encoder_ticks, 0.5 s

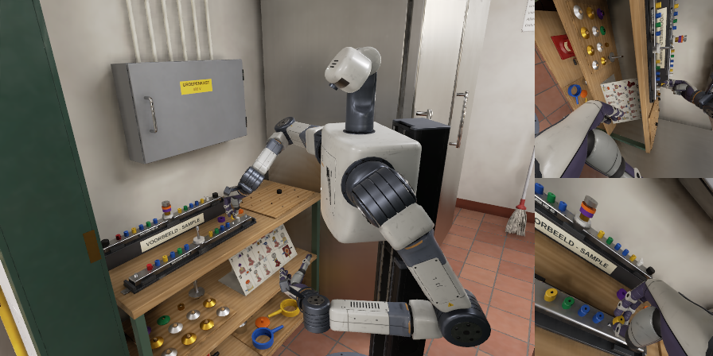R joints 87 76 -115 132 -151 88 -62, 428 -391 78, 7 -9 -99, 64 -76 12, 7, tips 15 33 124, 24 54 126, 6 56 125, -10 43 56, -22 42 51. L joints -36 7 -14 122 77 -64 45, 216 -46 53, -29 -92 26, -64 38 66, 96, tips 15 12 123, 21 -106 124, 4 -106 125, -13 -107 122, -28 -104 102. Torso joints 692. Base. Camera 329 808 662, -4 -94 -34, -100 6 -4
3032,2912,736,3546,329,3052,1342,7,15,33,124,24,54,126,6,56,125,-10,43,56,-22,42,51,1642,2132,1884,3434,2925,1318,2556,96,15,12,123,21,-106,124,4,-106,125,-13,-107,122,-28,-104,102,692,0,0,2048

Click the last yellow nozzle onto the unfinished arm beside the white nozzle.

3011,2900,729,3529,310,3039,1358,0,16,53,117,21,43,122,6,47,121,-10,43,56,-21,42,51,1643,2132,1883,3434,2924,1318,2558,96,15,12,123,21,-106,124,4,-106,125,-13,-107,122,-28,-104,102,692,0,0,2048
